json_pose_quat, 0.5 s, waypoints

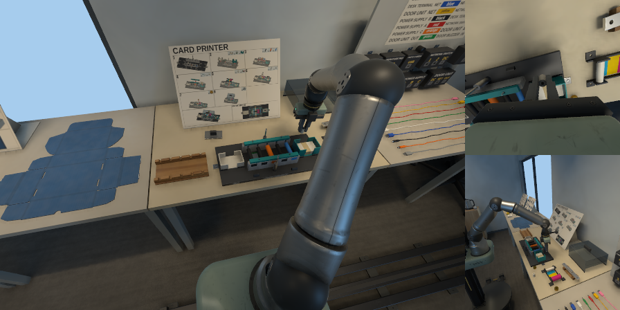R 565 -289 87, 0 0 -100, -16 -99 0, 14. Base. Head -11 50. Camera 8 135 672, 62 -13 -77, -20 -98 0
{"arm": {"position": [0.565, -0.289, 0.087], "rotation": [0.002, 0.997, -0.082, 0.001], "gripper": 0.014}, "base": [0.000, 0.000, 0.000], "head": [-0.200, 0.880]}

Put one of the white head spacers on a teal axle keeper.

{"arm": {"position": [0.576, -0.125, 0.140], "rotation": [0.001, 1.000, -0.002, 0.000], "gripper": 0.000}}
